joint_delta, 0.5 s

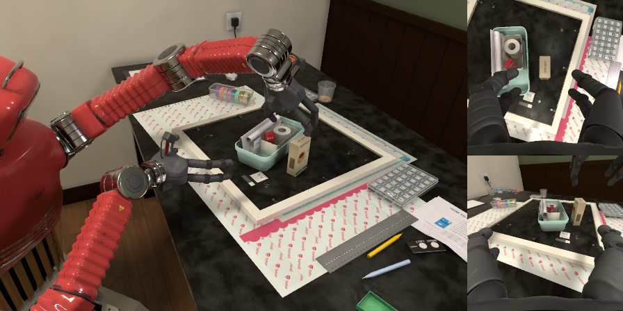R joints 104 8 -68 108 53 -42 122, 526 261 132, 25 94 -23, 97 -26 0, 126, tips 19 -88 138, 18 88 138, -18 88 138, -18 -88 137. L joints 149 32 -106 59 -99 109 -4, 713 408 202, 17 48 -86, 94 -33 0, 84, tips 18 50 147, 18 -50 146, -18 -50 146, -18 50 147. Torso joints 105. Camera 892 -413 662, -32 76 -57, 92 39 1

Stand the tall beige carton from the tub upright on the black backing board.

done
